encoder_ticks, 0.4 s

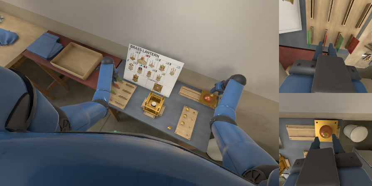R joints 21 31 56 4 -76 -22, 626 -406 130, 20 0 -98, 0 -100 1, 44. L joints 15 20 69 0 -89 -116, 538 341 97, 0 1 -100, -98 20 1, 22. Torso joints 807. Base. Camera 91 16 932, 43 12 -89, 26 -97 0
2284,2403,2688,2094,1180,1802,44,2221,2274,2837,2043,1032,723,22,807,0,0,2048

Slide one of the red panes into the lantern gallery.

2284,2406,2682,2094,1183,1802,44,2222,2274,2829,2046,1042,721,22,807,0,0,2048
